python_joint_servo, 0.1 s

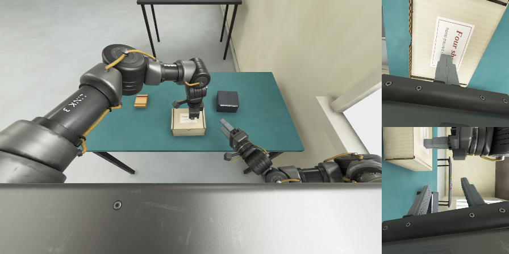R joints 31 46 -105 121 60 -17 -72, 441 -146 157, 85 52 -13, 3 21 98, 60. L joints 82 -9 -112 64 -70 -1 76, 533 -10 90, 3 5 -100, 100 3 3, 0. Torso joints 816. Base. Head 0 60. Camera 114 0 715, 50 0 -87, 0 -100 0
right.servo_j([0.546, 0.809, -1.833, 2.115, 1.048, -0.301, -1.264])
right.gripper.move(0.060)
left.servo_j([1.434, -0.149, -1.948, 1.115, -1.229, -0.012, 1.325])
left.gripper.move(0.000)
torso.move(0.816)
base.move(0.000, 0.000, 0.000)
head.move(-0.001, 1.052)

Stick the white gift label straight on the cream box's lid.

right.servo_j([0.549, 0.810, -1.832, 2.114, 1.044, -0.304, -1.258])
left.servo_j([1.433, -0.151, -1.951, 1.106, -1.230, -0.009, 1.318])
left.gripper.move(0.004)
